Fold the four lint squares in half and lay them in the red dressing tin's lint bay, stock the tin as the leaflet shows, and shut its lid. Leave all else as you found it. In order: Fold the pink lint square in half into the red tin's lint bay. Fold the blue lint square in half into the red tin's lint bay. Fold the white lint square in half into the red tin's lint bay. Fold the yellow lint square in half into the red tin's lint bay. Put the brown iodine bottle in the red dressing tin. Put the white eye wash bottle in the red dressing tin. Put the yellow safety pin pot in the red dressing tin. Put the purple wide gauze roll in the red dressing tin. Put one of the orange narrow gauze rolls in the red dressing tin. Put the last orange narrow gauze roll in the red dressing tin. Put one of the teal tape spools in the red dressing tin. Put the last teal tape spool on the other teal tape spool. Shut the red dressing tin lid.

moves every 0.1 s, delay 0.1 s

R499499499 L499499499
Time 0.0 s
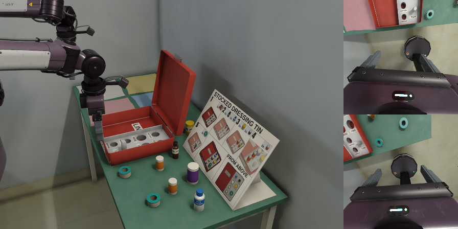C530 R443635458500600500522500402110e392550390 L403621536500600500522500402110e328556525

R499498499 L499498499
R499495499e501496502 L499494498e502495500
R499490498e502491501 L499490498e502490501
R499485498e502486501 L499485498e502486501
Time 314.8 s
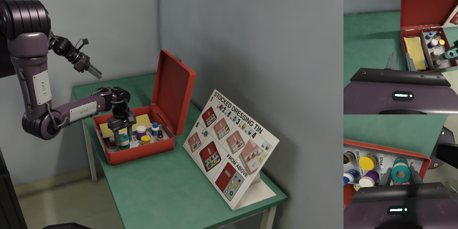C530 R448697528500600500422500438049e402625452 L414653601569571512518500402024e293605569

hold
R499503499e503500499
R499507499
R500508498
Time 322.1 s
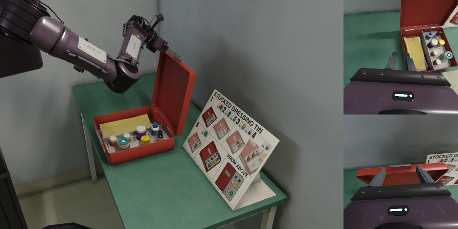C530 R502619583571564531540500408086e460597476 L414653601569571512518500402024e292604569

R509509503
R509508502500500500494
R507506501
R504503500
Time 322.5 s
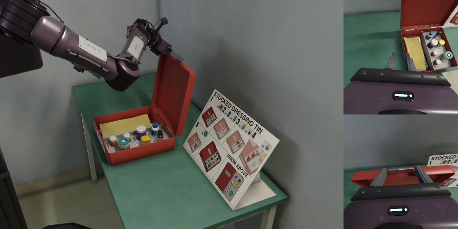C530 R506622584571564530540500408080e460596477 L414653601569571512518500402024e292604569

R501501499
hold
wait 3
R500499499500500500460
R500499498500500500460
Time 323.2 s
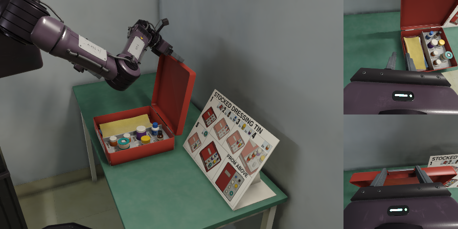C530 R507623585571564530540500408080e460596478 L414653601569571512518500402024e292604569

R500499498500500500460
R500499498500500500460
R500499498500500500490
R500499498500500500490
R500499498500500500490
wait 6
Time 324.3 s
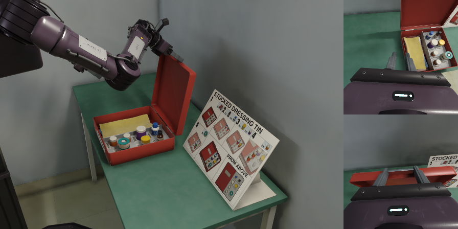C530 R507623585570564530540499408070e460596477 L414653601569571512518500402024e292604569

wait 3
R493497495500500501500
R486496492500500502500
R478495488499500503500
R471495486498499503500
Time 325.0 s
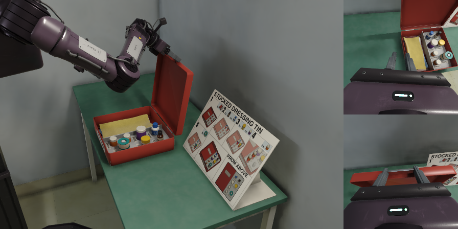C530 R501621582569566530539500408070e459598476 L414653601569571512518500402024e292604569

R469496485498499503500
R469498485497499504500
R470499485497499504500
R470501485497499504500
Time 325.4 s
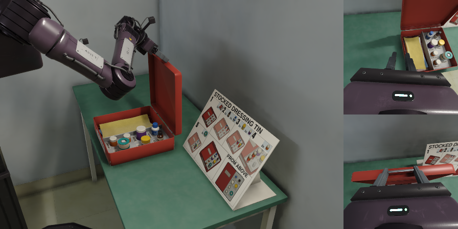C530 R487620576566570528539501408070e456603472 L414653601569571512518500402024e292604569

R470503485497499504500
R469504485497499504500
R469506485498499503500
R471507486498499503500e488511497
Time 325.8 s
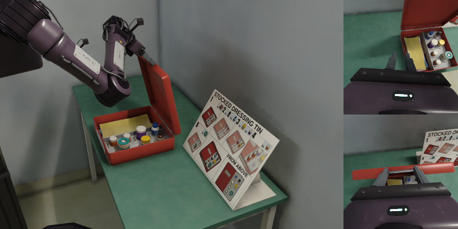C530 R474622570562574527540501408070e452607469 L414653601569571512518500402024e292604569

R475507488497500504500e487510499
R479507490e490508499
R484506492498500502500e494505499
R489504494
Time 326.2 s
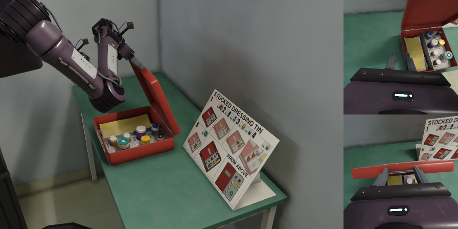C530 R464625566559577526540501408070e448610467 L414653601569571512518500402024e292605569

R494502496
hold
hold
hold
R494503496499499501500
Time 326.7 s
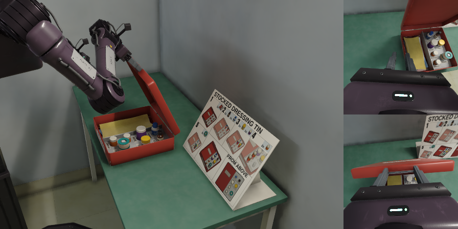C530 R463626565558577526539501408070e448610467 L414653601569571512518500402024e292605569

R487506493498499502500
R480510490498500503500
R476513488498500503500
R474515487497500503500
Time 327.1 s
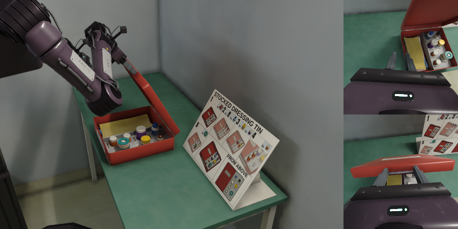C530 R455630562555580525540501408070e446612464 L414653601569571512518500402024e292605569

R475516487497500504500
R475518488497500504500
R476519488497500503500
R477520489498499503500
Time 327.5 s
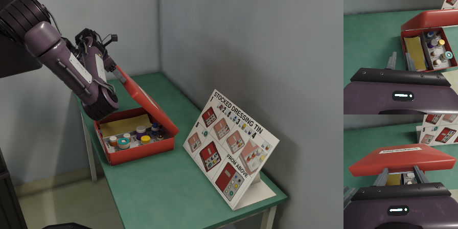C530 R444638557551583522540500408070e444614462 L414653601569571512518500402024e293605569

R477521489498500504500
R478522489498500504500
R480523490498500503500
R481523490498500503500
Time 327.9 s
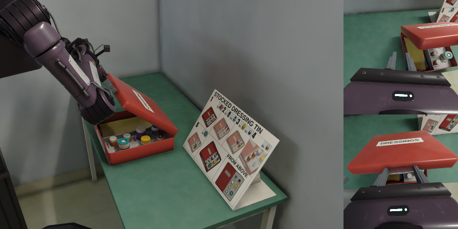C530 R434648553547586521540501408070e442616459 L414653601569571512518500402024e293605569

R482524491497500504500
R482526491497500504500
R483527491498500504500
R485527492498500503500
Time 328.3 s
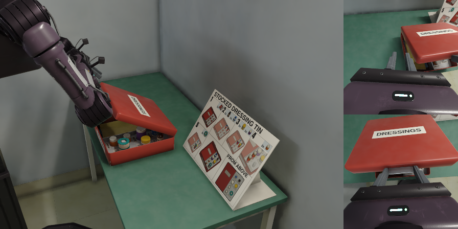C530 R426659549542589519540501408070e440617457 L414653601569571512518500402024e293605569

R486527493498500504500
R488528493498500504500
R489529494498500504500
R490529494498500504500
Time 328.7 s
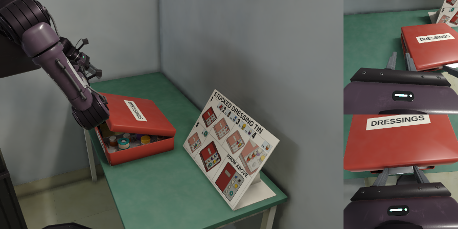C530 R420672547537591517540500408070e438618455 L414653601569571513518500402024e293605569

R491529495498500504500
R493526496498500503500
R495521497498500503500
R497516497
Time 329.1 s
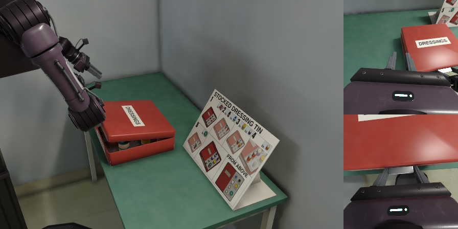C530 R417684546533593514540500408070e434620455 L414653601569571512518500402024e293605569

R498511498499500502500
R499506498
hold
hold
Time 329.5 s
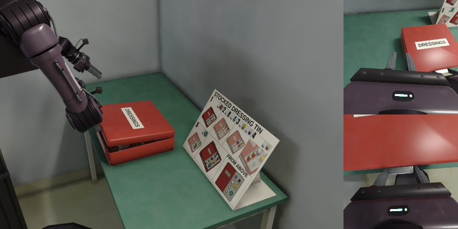C530 R417688545531594514540500408070e433620455 L414653601569571512518500402024e293605569

hold
R499504498
R499508498499500501500
R499510498
R499510498499500502500
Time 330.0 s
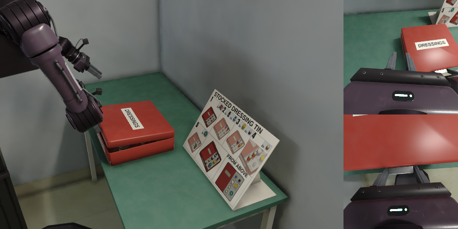C530 R416690545531594514540500408070e433620455 L414653601569571512518500402024e293605569

R499509498
R499508498499500501500
R499506498
R499505498499500501500
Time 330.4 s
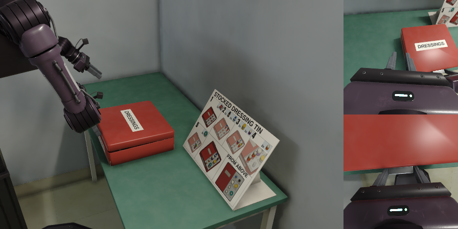C530 R416694545529595513540500408070e431621456 L414653601569571512518500402024e293605569

R500503498
R500502498
R500502498
R500502498
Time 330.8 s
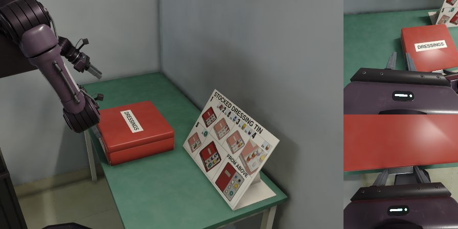C530 R416696545529595513540500408070e431621456 L414653601569571512518500402024e293605569

hold
hold
R500501498500500500514
R500499498500500500520
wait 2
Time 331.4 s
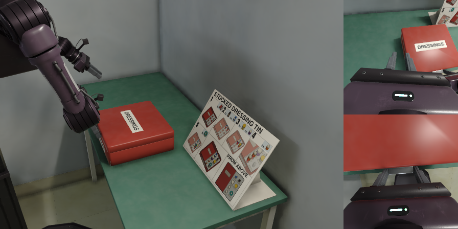C530 R416696545529595513540500408072e431621456 L414653601569571512518500402024e293605569

hold
hold
hold
hold
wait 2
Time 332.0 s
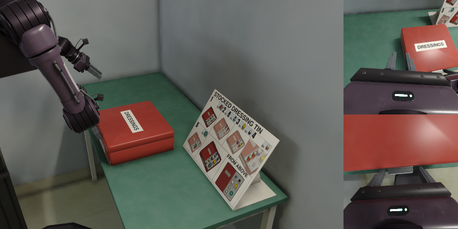C530 R416696545529595512540500408090e431621456 L414653601569571512518500402024e293605569

hold
R500499500
hold
R500500499
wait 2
R497493498500500500503 L500499498500500500521
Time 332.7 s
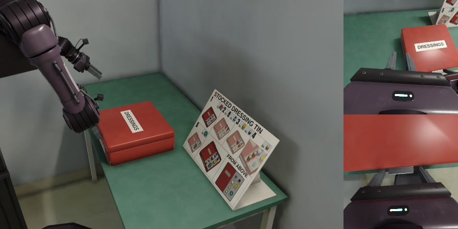C530 R416696545529595512540500408090e431621456 L414653601569571512518500402024e293605569

R494486496500500500510 L500499498500500500540
R491480495 L500499499500500500540
R489475494500500500516 L500499499500500500540
R490472492 L499499498500500500540
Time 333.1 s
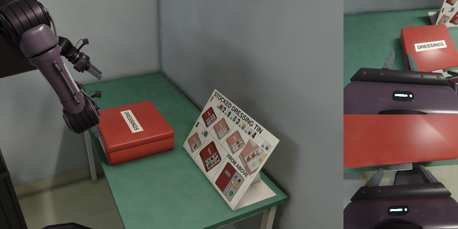C530 R413689544529595512540500408107e431621454 L414653601569571512518500402048e293605570

R491471490 L499499498501500500540
R492471489 L500499499501500500531
R492472490 L500500499500500500526
R494476491
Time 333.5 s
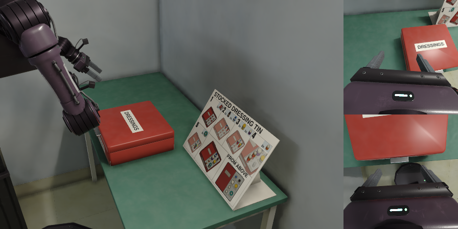C530 R409676540528595513540500408110e432620451 L414653601569571513518500402105e293605569

R495480492 L500499498
R495485494e496501497
R496489496
R499493497
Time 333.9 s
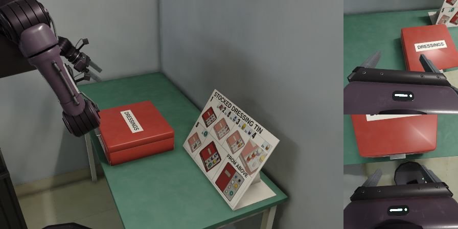C530 R407668537528595512540500408110e431621449 L414653601569571513518500402110e293605569

R500498498
hold
L500499499
hold
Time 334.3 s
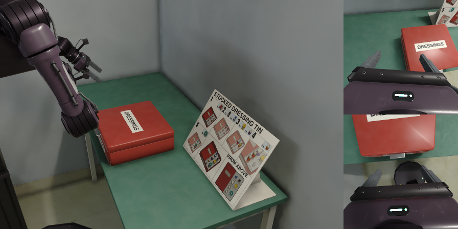C530 R407667537529595512540500408110e431621449 L414653601569571512518500402110e293605569

hold
hold
hold
hold
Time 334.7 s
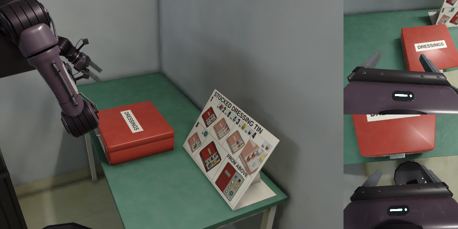C530 R406667537529595512540500408110e431621449 L414653601569571513518500402110e293605569

hold
hold
hold
hold
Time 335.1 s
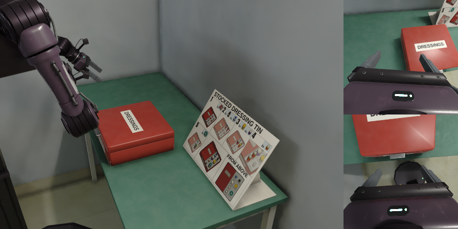C530 R406667537529595512540500408110e431621449 L414653601569571513518500402110e293605569

done
